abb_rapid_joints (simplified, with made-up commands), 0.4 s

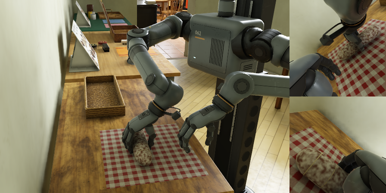R joints 85 11 -82 69 -131 85 -80, 554 126 22, 0 -1 -100, 93 -36 1, 46, tips 17 15 123, 26 77 125, 6 77 125, -15 78 121. L joints -19 75 6 140 58 -57 23, 451 293 96, 1 0 -100, -93 37 -1, 61, tips 17 -8 124, 27 -86 125, 6 -86 124, -16 -86 121. Torso joints 596. Base. Camera 1006 828 578, -51 -76 -40, -83 55 1
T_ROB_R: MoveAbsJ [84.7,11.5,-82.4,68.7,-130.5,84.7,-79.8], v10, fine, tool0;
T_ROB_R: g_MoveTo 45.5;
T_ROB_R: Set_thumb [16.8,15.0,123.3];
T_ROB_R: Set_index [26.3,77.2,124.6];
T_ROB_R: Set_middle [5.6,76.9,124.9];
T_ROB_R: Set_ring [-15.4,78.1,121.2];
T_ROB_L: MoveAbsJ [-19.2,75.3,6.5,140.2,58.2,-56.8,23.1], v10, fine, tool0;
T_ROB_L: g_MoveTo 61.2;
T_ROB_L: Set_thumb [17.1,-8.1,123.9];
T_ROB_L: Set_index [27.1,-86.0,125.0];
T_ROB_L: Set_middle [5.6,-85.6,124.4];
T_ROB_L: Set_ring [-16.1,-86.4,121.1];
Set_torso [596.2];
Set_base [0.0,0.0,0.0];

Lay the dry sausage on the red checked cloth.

T_ROB_R: MoveAbsJ [84.5,11.3,-82.7,68.6,-130.7,84.5,-79.7], v20, fine, tool0;
T_ROB_R: g_MoveTo 27.7;
T_ROB_R: Set_thumb [17.3,36.0,119.4];
T_ROB_R: Set_index [26.3,68.0,123.4];
T_ROB_R: Set_middle [5.6,67.4,122.8];
T_ROB_R: Set_ring [-15.2,74.0,120.6];
T_ROB_L: MoveAbsJ [-19.5,75.2,6.7,140.2,58.5,-56.6,22.6], v10, fine, tool0;
T_ROB_L: g_MoveTo 61.4;
T_ROB_L: Set_thumb [17.1,-7.7,123.9];
T_ROB_L: Set_index [26.8,-86.2,125.0];
T_ROB_L: Set_middle [5.6,-86.2,124.5];
T_ROB_L: Set_ring [-16.0,-86.0,121.1];
Set_base [-0.2,0.0,0.0];
